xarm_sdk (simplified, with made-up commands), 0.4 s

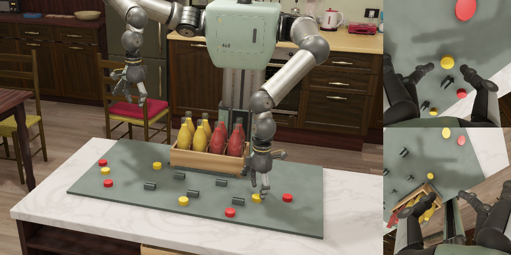R 478 -340 269, 0 0 -100, -52 -85 0, 44, tips 0 -32 145, 23 102 129, 0 31 147, -23 101 131. L 632 159 59, -3 0 -100, 88 48 -3, 52, tips 0 36 145, 23 -102 129, 0 -34 146, -23 -98 133. Base. Camera 1870 228 824, -89 -22 -41, -25 97 1
right.set_servo_cartesian([478.4, -339.6, 269.3, 180.0, 0.2, -31.4])
right.set_gripper_position(300)
right.move_thumb(0.0, -31.6, 144.7)
right.move_index(23.0, 102.1, 129.3)
right.move_middle(0.0, 30.6, 146.6)
right.move_ring(-23.0, 100.8, 130.8)
left.set_servo_cartesian([631.6, 159.1, 58.7, -178.4, -0.9, 118.5])
left.set_gripper_position(352)
left.move_thumb(0.0, 35.7, 145.1)
left.move_index(23.0, -102.2, 129.2)
left.move_middle(0.0, -34.1, 146.2)
left.move_ring(-23.0, -97.8, 133.5)
base.move(0.0, 0.0, 0.0)

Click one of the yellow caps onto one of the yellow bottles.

right.set_servo_cartesian([478.4, -339.4, 269.3, 179.9, 0.2, -31.4])
right.set_gripper_position(303)
right.move_thumb(0.0, -32.0, 144.7)
right.move_index(23.0, 101.8, 130.0)
right.move_ring(-23.0, 102.8, 128.9)
left.set_servo_cartesian([631.6, 157.6, 58.1, -178.4, -0.9, 118.5])
left.move_thumb(0.0, 35.6, 145.2)
left.move_index(23.0, -102.2, 129.1)
left.move_middle(0.0, -33.9, 146.2)
left.move_ring(-23.0, -102.4, 128.9)
base.move(0.1, -0.1, 0.0)
